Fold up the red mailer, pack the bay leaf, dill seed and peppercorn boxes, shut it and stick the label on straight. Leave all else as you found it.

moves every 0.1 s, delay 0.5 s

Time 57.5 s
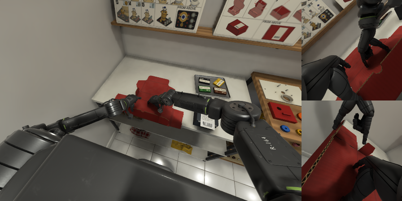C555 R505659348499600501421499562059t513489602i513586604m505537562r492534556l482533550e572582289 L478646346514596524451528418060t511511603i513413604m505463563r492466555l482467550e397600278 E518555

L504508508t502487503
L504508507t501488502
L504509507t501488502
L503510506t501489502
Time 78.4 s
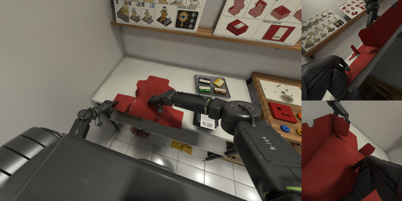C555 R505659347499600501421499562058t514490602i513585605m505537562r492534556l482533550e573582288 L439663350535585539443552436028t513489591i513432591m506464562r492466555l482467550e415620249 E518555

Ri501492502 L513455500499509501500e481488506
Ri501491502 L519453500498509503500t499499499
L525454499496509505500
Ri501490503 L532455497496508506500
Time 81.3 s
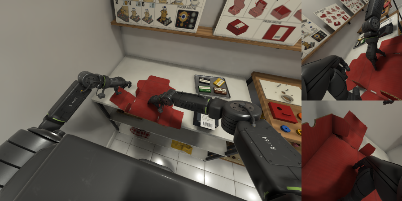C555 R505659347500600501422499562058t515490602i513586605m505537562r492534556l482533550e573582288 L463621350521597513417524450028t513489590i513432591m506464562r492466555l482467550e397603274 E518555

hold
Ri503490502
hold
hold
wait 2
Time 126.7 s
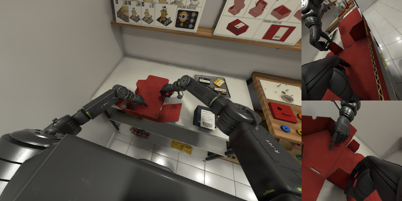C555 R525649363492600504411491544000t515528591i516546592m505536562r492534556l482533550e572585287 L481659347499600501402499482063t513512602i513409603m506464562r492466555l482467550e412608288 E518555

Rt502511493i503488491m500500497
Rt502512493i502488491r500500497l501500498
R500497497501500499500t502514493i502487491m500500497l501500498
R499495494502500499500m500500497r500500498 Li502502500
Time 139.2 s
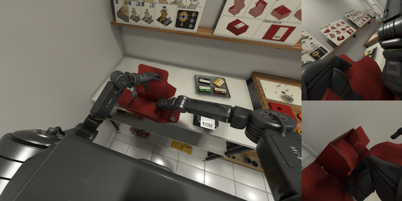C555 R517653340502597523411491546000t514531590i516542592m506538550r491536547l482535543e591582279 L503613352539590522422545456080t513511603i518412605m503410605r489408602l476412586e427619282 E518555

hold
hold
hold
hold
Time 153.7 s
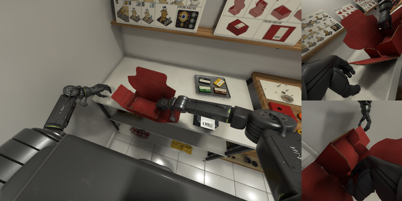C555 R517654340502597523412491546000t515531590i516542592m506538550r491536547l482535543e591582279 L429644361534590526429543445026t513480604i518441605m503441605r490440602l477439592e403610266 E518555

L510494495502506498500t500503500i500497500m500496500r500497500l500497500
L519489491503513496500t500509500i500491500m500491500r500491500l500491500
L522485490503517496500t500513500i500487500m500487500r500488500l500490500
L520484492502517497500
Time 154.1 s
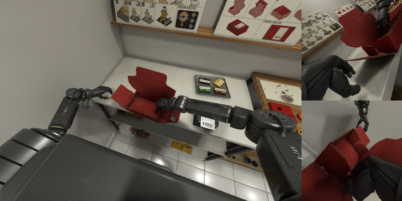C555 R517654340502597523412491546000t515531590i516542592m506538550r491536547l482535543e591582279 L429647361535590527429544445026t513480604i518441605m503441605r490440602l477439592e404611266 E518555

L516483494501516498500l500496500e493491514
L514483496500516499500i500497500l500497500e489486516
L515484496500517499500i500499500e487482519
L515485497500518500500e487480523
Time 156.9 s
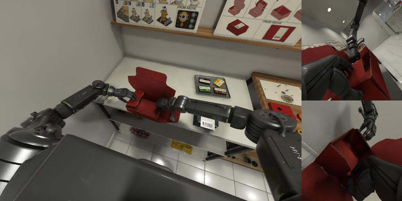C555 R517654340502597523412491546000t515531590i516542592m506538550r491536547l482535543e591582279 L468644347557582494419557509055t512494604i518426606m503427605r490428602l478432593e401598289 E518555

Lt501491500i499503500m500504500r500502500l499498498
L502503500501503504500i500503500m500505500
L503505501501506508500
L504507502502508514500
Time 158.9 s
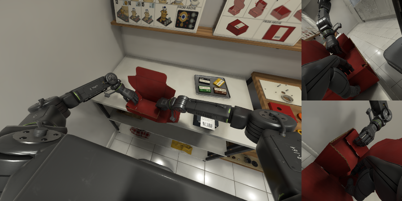C555 R517653340502597523412491546000t515531590i516542592m506538550r491536547l482535543e591582279 L467651349506600498405506531033t512480604i518434606m503435605r490435602l477436591e405591300 E518555

L497504499496506502500t501495499i500503500m500504500l500502500e508497510
Lt501494498i500505499m500504499r500501500l500502500e504495508
L499501500498501498500t501493498i500505499m500505499l500502500
L499500500496500493500t501493498i500505499l500502500e501496504
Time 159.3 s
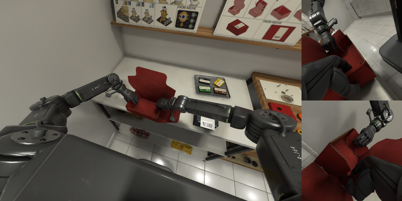C555 R517653340502597523412491546000t515531590i516542592m506538550r491536547l482535543e591582279 L466653349500600499406501535026t512476603i518437605m503437605r490436602l477439591e406591301 E518555

L498499500494500487500t501493498m500504499r500501500
L498499500492500482500t500492498i500505500m500504500e504499504
L498498500492500480500t500491497i500505499r500501500l500501500
L499498500492500480500t501490497i500506499m501505499r500502500l500502500e509501506
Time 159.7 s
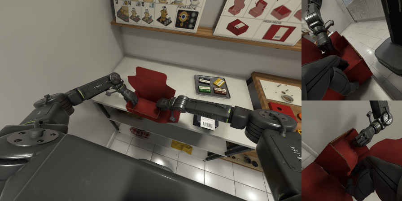C555 R517653340502597523412491546000t515531590i516542592m506538550r491536547l482535543e591582279 L466654349499600495408501540019t513472602i518440605m503440605r490437602l477441591e408590304 E518555

L499499500492500482500t501488496i500506498m501505498
L500499500495500487500t501488496i500506498m500505498r500502500l500502500
L501499500497500492500t501487496i500506499m500504499r500502500l500501500e506501504
Lt501486495r500502500
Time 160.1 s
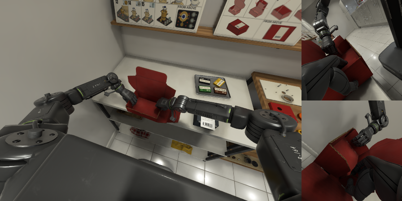C555 R517653340502597523412491546000t515531590i516542592m506538550r491536547l482535543e591582279 L465654349514598488410518539014t513470602i518443605m503443605r490438602l477442591e409590304 E518555

Lt501484494i499505499m500503500r500502500
Lt501482492i499506498m500504499r500502500
Lt501481492i499507498r500502500
Lt501480491i500507498m500504499r500502500l500502500
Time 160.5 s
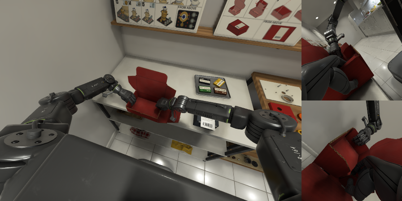C555 R517653340502597523412491546000t515531590i516542592m506538550r491536547l482535543e591582279 L465654349530594482414534538009t514468602i518446604m503446604r490440602l477443591e411591305 E518555

Lt501479490r500503500
L503499499500499501500t501478489i500507498
L504500499502499507500t501480490i500506498m500502499r500502500
L505501498505499514500t500484493i500503499m500501499r500502500e492485504
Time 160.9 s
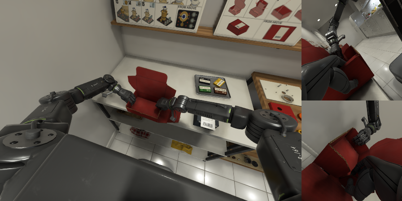C555 R517653340502597523412491546000t515531590i516542592m506538550r491536547l482535543e591582279 L465653349531593482414535538006t514467602i517449604m503449604r490443602l477443591e411590306 E518555

L505501497508500519500t500488496i500501500m501500500
L505500497509500522500t499491497i500501500
L505500497509500520500t499492497i500501500m500501500
L505501498508499518500t499494498i500501500
L504501498506499512500t499494498m499500500
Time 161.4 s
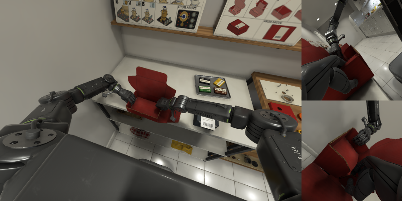C555 R517653340502597523412491546000t515531590i516542592m506538550r491536547l482535543e591582279 L465654349527595483413532538005t514467602i518449604m503449604r490446602l477444592e410589306 E518555

Lt499495498i500499500
L503500499502500503500t500494498
L502500499
Lt500495498
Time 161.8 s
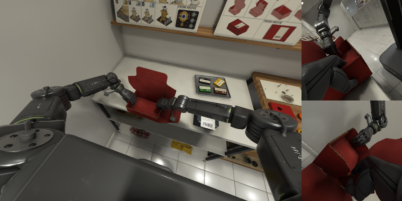C555 R517653340502597523412491546000t515531590i516542592m506538550r491536547l482535543e591582279 L465654349506599491409509540006t513467603i518448604m504448604r490447602l477445591e407583308 E518555

hold
Lt500491497i500503500m500502500r500501500
Lt501480491i500509497m501505498r500502500
Lt503471484i499514495m501508497r500504499l500501500
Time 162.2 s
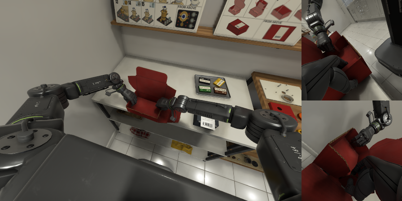C555 R517653340502597523412491546000t515531590i516542592m506538550r491536547l482535543e591582279 L465654349498600495408500539007t513467603i518447604m503448605r490447602l477445591e407582308 E518555

L502500499500500499500t503471484m501508497
L502499499499500498500t503472483i499513495m500508497r500504499
L502498499497500492500l500501500
L501498500494500487500
L500498500492500482500m500509496l500501500
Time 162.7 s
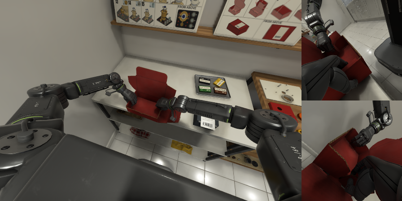C555 R517653340502597523412491546000t515531590i516542592m506538550r491536547l482535543e591582279 L465654349498600496408500539004t513466602i518449604m504449604r490448602l477445591e407582308 E518555

L500499500492500480500i500514494r500505498
L500498501492500480500
L500499500493500481500
L501498500494499486500
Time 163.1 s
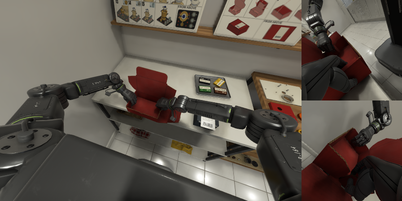C555 R517653340502597523412491546000t515531590i516542592m506538550r491536547l482535543e591582279 L465654349502600494408505539003t513465602i517449604m503449605r490448602l477446591e407583307 E518555

L501498500
Lt503472484i499513495m501507497
hold
hold
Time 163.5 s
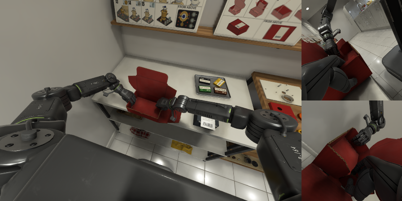C555 R517653340502597523412491546000t516531590i516542592m506538550r491536547l482535543e591582279 L465654349521597485412526539003t513465602i518449604m503449605r489449602l477445592e410587307 E518555

hold
R501504499 L501498500498500504500t502474486i499510496m500505497r501503499e504493507
R501503499 L502499500496501509500t501477488i499508497m500504498r501502499
R501501499 L503501501494502514500t501479490i499507498l500503500e513488515
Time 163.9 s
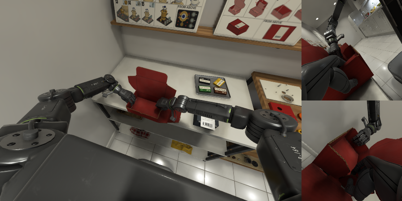C555 R517653340502597523412491546000t516531590i516542592m506538550r491536547l482535543e591582279 L465654349529594482414534538004t513466602i518450604m504450605r489450601l477444592e411588307 E518555

R501499498 L503504500493502515500t501480491m500504498
R501497498 L503507499494502513500t501481492e517493515
R501496499t503515490i502488491 L503510499495501509500t501482492i499507497r500501500e517496512
L502512499t501483492m500504498
R500497500 L501514498497500501500
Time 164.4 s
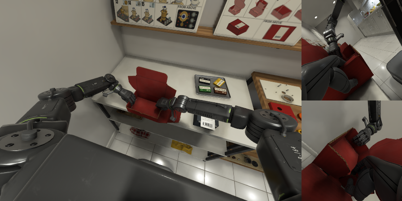C555 R517653340502597523412491546000t516531590i516542592m506538550r491536547l482535543e591582279 L465654349523595480413529539004t513466602i518449604m503450605r490449602l478445592e412586309 E518555

R500499500 L501514498497500499500t502483492i499508497
L501515498496500499500
hold
hold
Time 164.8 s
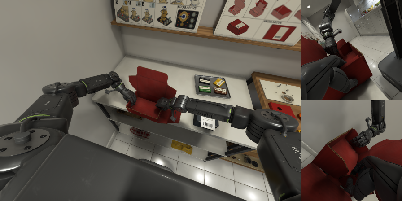C555 R517652340502597523412491546000t517532590i516543593m506538552r491536547l482535543e591581279 L465655350511596475410520540004t513465602i518449604m503449605r490449601l478446592e415583313 E518555

hold
hold
hold
L501513497
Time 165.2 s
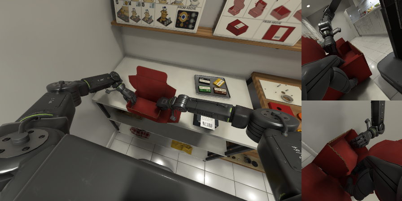C555 R517652340502597523412491546000t517532590i516543593m505538552r491536547l482535543e591581280 L465656351511596474411522540003t515465602i517449604m503449604r490449602l478445592e418584315 E518555

L501514497e510504503
Le510503504
L501514497
Rt502514491m500500501 L500514497
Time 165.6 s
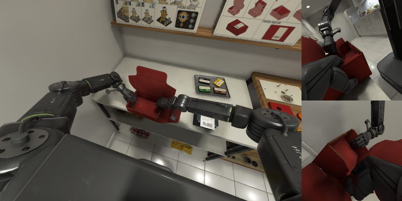C555 R517652340502597523412491546000t517532590i516543593m505538552r491536547l482535543e591581280 L465656351511596474411522541004t515465602i517449604m503449604r490449602l478445592e418584315 E518555

hold
hold
hold
hold
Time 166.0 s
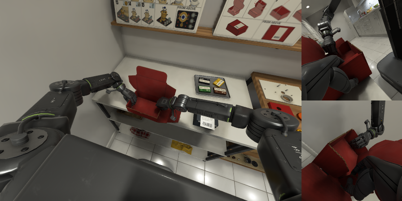C555 R517652341502597523412491546000t517532590i516543593m505538552r491536547l482535543e591581280 L465656351511596474411522541004t516466602i517449604m503450604r490449602l478445592e419584316 E518555

L500514497
hold
L500515497
hold
hold
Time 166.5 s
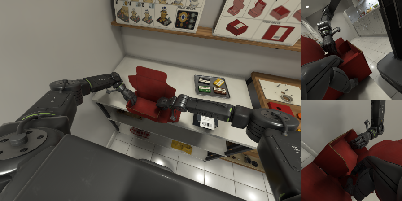C555 R517652341502597523412491546000t517532590i516543593m505538552r491536547l482535543e591581280 L465657351511596474411521541004t516466602i517449604m503450604r490449602l478445592e419583316 E518555

hold
hold
R500500501t500507496i501493495 L500506497493498506500t499491497i500504499m500502499l500501500
R500498501t501500500i500499500 L501499497492498510500t499500500i500500501m500500501r500499500l501500500e507493507
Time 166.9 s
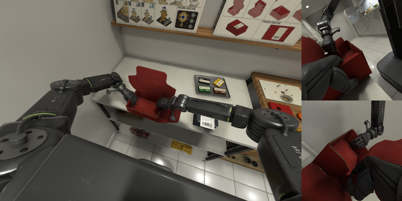C555 R517652341502597523412491546000t517532590i516543593m505538552r491536547l482535543e591581280 L465657351511596475412521541004t516466602i517449604m503450604r490449602l477445592e419584316 E518555

Rt500499500i500501500 L501496497494498509500t500501500i500499500m500499500l500499500
R500498500t500498500i499502500 L500494496499498504500t500501500i500498500m500498500r500498500l500498500
R500497498t500498499i499502500 L499492495502498500500t500501499i500498499m500497499r500497500l499497500
R500496498t500497499i499503500m500500499 L499491495505498499500t501502500i500497500m500497500r500497500l500496500
R500494498t499492500i498511499m500499503r500500501l500500502 L500489496505498499500t499512501i500490501m500491501r500490500l500493500
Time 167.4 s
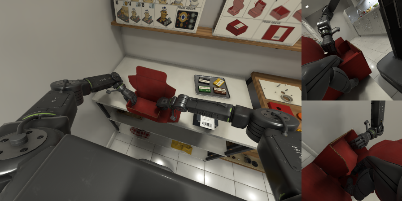C555 R517652340502597523412491546000t517531591i517543593m505538552r491536547l482535543e591581280 L465657351509596473411520541004t516466602i517449604m503450604r490449602l477446592e420583317 E518555

R501491499t497488501i498514499m500499506r500498505l500499503 L500487497506499499500t498519502i500484501m500486501r500488501l500487500
R501485499t498491501m500498506r500499504l500498505 L501481498509498499500t497519502i500485501m500486501r500488501
R501478499t498497500i499506499m500499506 L502473498512496499500i500492500r500490500
R501473497500501501500m500500504r500500502l500500503 L505465499513491499500l499496500
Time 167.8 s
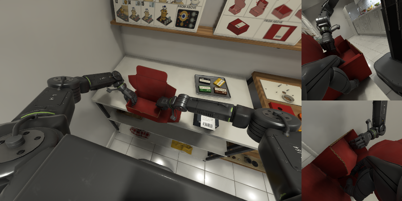C555 R517651339502597522412491546000t517529590i516545593m505538553r491536547l482535543e592580278 L465655349505596473410516540009t516469602i517447604m503447604r490447602l477443592e416579315 E518555

R502469495499502503500m500501503l501500501 L508461500513486499500t499503500
R504468490498504506500m500501502r500500502l501500501 L516465500511482501500
R507467486496505511500r500500502l501500501 L525472500509480503500
R510468482494507514500e525490483 L532490497506481505500
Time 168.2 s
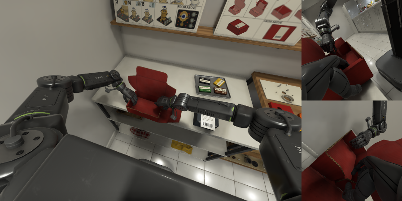C555 R517648340502597523412491546016t515518591i514558592m505536558r491534551l481533547e593578279 L466651349506598480409514539042t514487604i517431605m503433605r490434603l478431592e410575313 E518555

R511469480494509517500r500500502l500500501e527492479 L533509496504484506500
R510475482494508515500e523495480 L527531495503489505500
R507481485495506512500 L517546496502493503500
R504489490497504508500 L508554496
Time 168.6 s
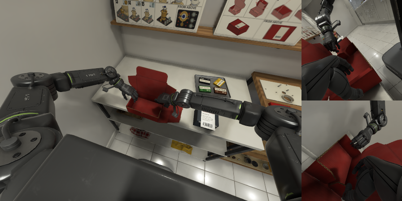C555 R517639338499598522413489548016t514520591i514559592m505537562r491534553l482533549e598575277 L468640350507600494404508527047t513491605i517430605m503431605r490430602l477428592e402568308 E518555

R502496497498502504500r500499500 L501561497499499500500t499490500
R497506508500499498500 L500502506499500497500t503489501i501497500m500497500r500498500l500498500
L498501505t502487500
Lt501485500r500498500
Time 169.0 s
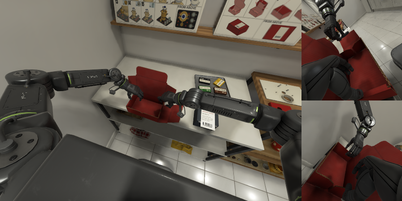C555 R520630333485597517420478556016t514520591i514559592m505537562r491534555l482533550e604573272 L477641351501600500401501511054t513497604i517430605m503431605r490430602l477428592e404568312 E518555

Lt498485500i500499500
Lt495486500
L501500498t496491500i500503500m500502500r500502500l500503500
L501496499500501498500t498488500i500506500m500503500
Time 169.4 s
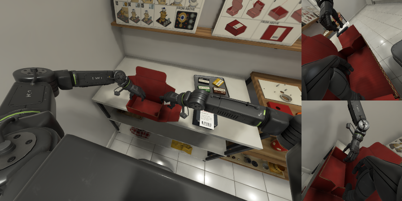C555 R520629333482597516422476558016t514520591i514559592m505537562r492534555l482533550e604574272 L478642352494600502401494509059t513501604i518429605m503429605r490429602l476426592e405567314 E518555

L501491497500501498500t500502500i500502500m500502500
L503492494500500498500
L505499491500499497500
L507508489499498496500
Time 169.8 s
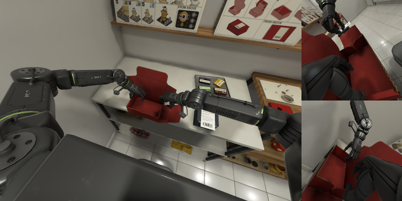C555 R520629332484597516421477557016t514520591i514559592m505537562r492533555l482533550e605573271 L478642351497600501400497509051t514492604i518428605m503428605r490427602l477426592e405567312 E518555

L507522490
L506535493499499497500
L504543496
L503543497
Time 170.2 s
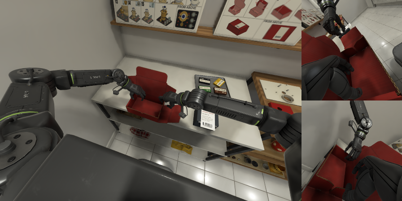C555 R520629332484597516421477557016t514520591i514559592m505537562r492533555l482533550e605573271 L479640350499600501400499509047t513490604i518430605m503430605r490429602l477428592e404567311 E518555

L501537498
L501528498
L501519499
L501513498
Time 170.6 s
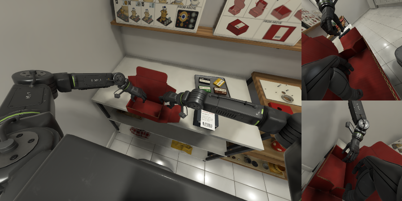C555 R520629332484597516421477557016t514520591i514559592m505537562r492533555l482533550e605573271 L481647348503600500400503508048t513491604i518430605m503430605r490429602l477428592e406572311 E518555

L500511499
L499511499t500498501
hold
hold
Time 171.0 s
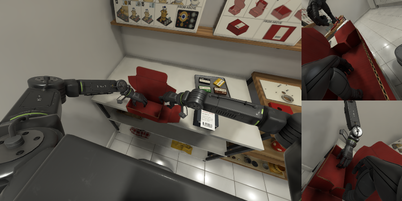C555 R520629332484597516421477557016t514520591i514559592m505537562r492533555l482533550e605573271 L481658348504600500400504508049t513492604i518430605m503430605r490429602l477428592e409577311 E518555

Lt499497501
hold
Lt498497501
Rt500500501i500501502m500500501 Lt498496501
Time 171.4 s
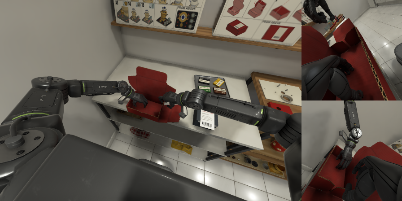C555 R520629333483597516421477557016t514520591i514559592m505537562r492533555l482533550e604574272 L481659349502600500400502507050t513493604i518430605m503430605r490429602l477428592e409577313 E518555

Rt500495507i500507509m499500510r500499504l501499501
Rt500485513i501518513m498508527r500501521l501497511 Lm501500500
Rt502474512i502524510m498533539r498522542l499508532 Lt497496501
Rt500475506i504520504m499551532r497549542l494535540
Rt498484500m500539517r497551526l493553526 Lt497496501
Rt498493498i502505499m500523502r500533508 Lm499500500
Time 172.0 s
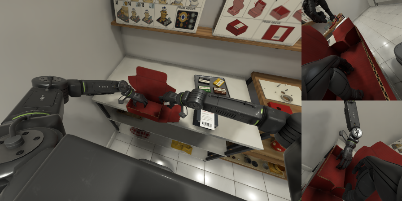C555 R520629333483597516421477557017t514519592i514561595m505536565r492533556l482533550e604574272 L481659349501600500400501507050t514492604i518430605m503430605r490429602l477428592e409577314 E518555

Rm500510499r501515499l498526494 Lt496496501
Rr501509498l500510495
Rm500504500l500506497 Lt496495500
hold
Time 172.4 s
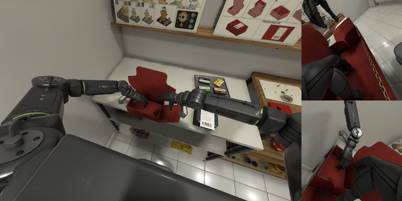C555 R520629333483597516421477557079t514492604i517587605m503580606r489572603l478561592e604574272 L481658349501600500400501507049t514492605i518430605m504430605r490429602l477428592e409577314 E518555

Rr500501500
hold
hold
Lt496495500
